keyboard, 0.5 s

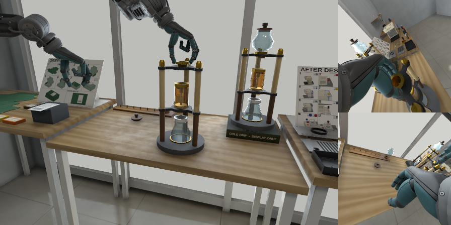R -356 149 803, 0 100 0, 85 0 53, 33, tips 15 23 124, 23 71 126, 6 71 126, -10 40 66. L 52 59 796, 3 100 -3, -100 3 5, 47, tips 15 -15 124, 24 -76 125, 6 -76 125, -10 -43 56. Base. Camera 1146, 0 32 95, 100 -1 0

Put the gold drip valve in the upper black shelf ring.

L> a1 f6 z2 thumb -1 24 4 index 1 -14 2 middle 0 -13 3
